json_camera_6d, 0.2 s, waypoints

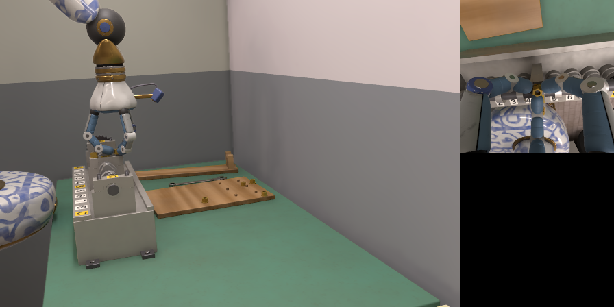R -232 0 980, 4 97 22, -31 22 -92, 15, tips 0 -16 132, 13 8 132, -14 8 133. Base. Camera 353, -4 -97 -22
{"arm": {"position": [-0.232, 0.000, 0.980], "rotation": [0.948, 0.032, -0.315, -0.314, 0.223, -0.923], "gripper": 0.015, "thumb": [0.000, -0.016, 0.132], "index": [0.013, 0.008, 0.132], "middle": [-0.014, 0.008, 0.133]}, "base": [0.000, 0.000, 0.000]}

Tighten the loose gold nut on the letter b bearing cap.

{"arm": {"position": [-0.232, 0.000, 0.980], "rotation": [0.990, -0.068, 0.121, 0.133, 0.213, -0.968], "gripper": 0.015, "thumb": [0.000, -0.016, 0.132], "index": [0.014, 0.008, 0.132], "middle": [-0.013, 0.008, 0.133]}, "base": [0.000, 0.000, 0.000]}
